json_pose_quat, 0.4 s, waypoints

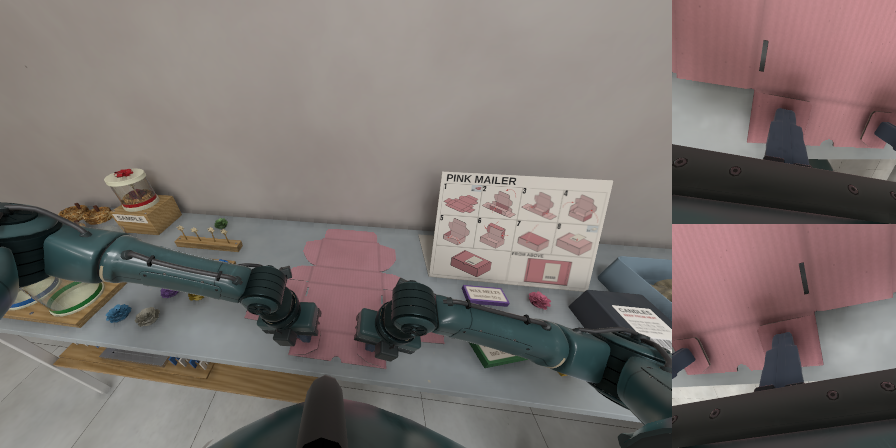R 336 -89 21, 18 18 -97, -18 -96 -22, 0. L 361 54 21, 10 -23 -97, -19 -96 21, 0. Base. Camera 114 -4 528, 79 -3 -61, -4 -100 0
{"right": {"position": [0.336, -0.089, 0.021], "rotation": [0.102, -0.987, 0.098, -0.079], "gripper": 0.000}, "left": {"position": [0.361, 0.054, 0.021], "rotation": [0.113, 0.988, -0.087, 0.060], "gripper": 0.000}, "base": [0.000, 0.000, 0.000]}

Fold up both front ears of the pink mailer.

{"right": {"position": [0.333, -0.129, 0.076], "rotation": [0.015, -0.993, 0.089, -0.072]}, "left": {"position": [0.372, 0.094, 0.075], "rotation": [0.027, 0.993, -0.094, 0.071]}}
